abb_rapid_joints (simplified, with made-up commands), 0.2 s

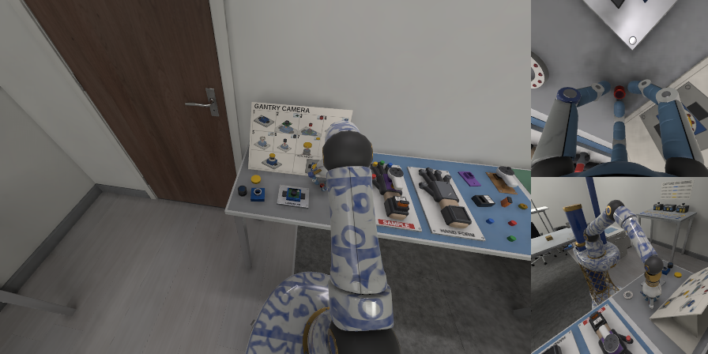R joints -12 53 -19 78 20 52 -23, 621 5 18, 0 0 -100, 98 19 0, 31, tips 0 -23 147, 20 11 147, -21 11 147. Torso joints 529. Base. Camera 17 163 728, 65 10 -76, 15 -99 0
MoveAbsJ [-12.2,53.4,-19.4,77.6,20.0,52.3,-22.9], v10, fine, tool0;
g_MoveTo 30.5;
Set_thumb [0.0,-23.5,146.8];
Set_index [19.8,11.3,146.7];
Set_middle [-20.5,11.5,146.8];
Set_torso [528.7];
Set_base [0.0,0.0,0.0];

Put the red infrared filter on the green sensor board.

MoveAbsJ [-12.2,53.3,-19.4,77.6,20.0,52.4,-22.9], v10, fine, tool0;
Set_thumb [0.0,-23.4,147.0];
Set_index [19.7,11.4,146.7];
Set_middle [-20.5,11.2,146.8];
Set_base [0.1,0.1,0.0];
